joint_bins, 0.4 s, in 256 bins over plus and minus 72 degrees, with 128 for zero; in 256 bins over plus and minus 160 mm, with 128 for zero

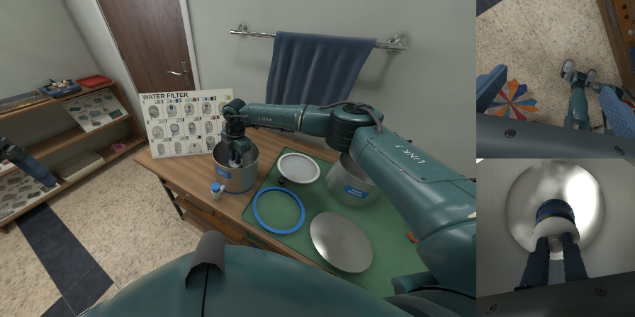R joints 84 13 -97 64 -92 80 106, 558 -66 114, 1 0 -100, -82 -57 0, 17. L joints 108 84 -89 116 -80 106 -137, 351 398 304, 1 0 -100, 18 -98 0, 110. Torso joints 433. Base. Head -8 45. Camera 110 -11 564, 70 -10 -70, -14 -99 0

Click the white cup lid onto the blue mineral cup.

126 128 127 127 127 126 127 0 128 128 128 128 128 128 128 255 128 128 128 128 128 128
